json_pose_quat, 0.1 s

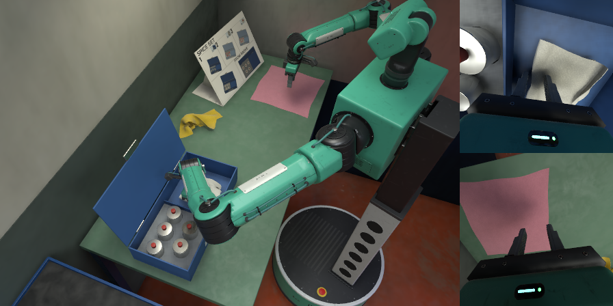R 529 -236 999, -1 0 -100, -34 94 0, 42. L 468 476 883, -1 0 -100, 34 -94 0, 33. Base. Camera -140 946 2135, 42 -46 -78, -75 -66 -1
{"right": {"position": [0.529, -0.236, 0.999], "rotation": [0.003, 0.173, -0.985, 0.002], "gripper": 0.042}, "left": {"position": [0.468, 0.476, 0.883], "rotation": [0.001, -0.985, -0.174, 0.003], "gripper": 0.033}, "base": [0.000, 0.000, 0.000]}

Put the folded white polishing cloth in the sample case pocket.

{"right": {"rotation": [0.003, 0.173, -0.985, 0.001]}, "left": {"position": [0.468, 0.476, 0.886]}}
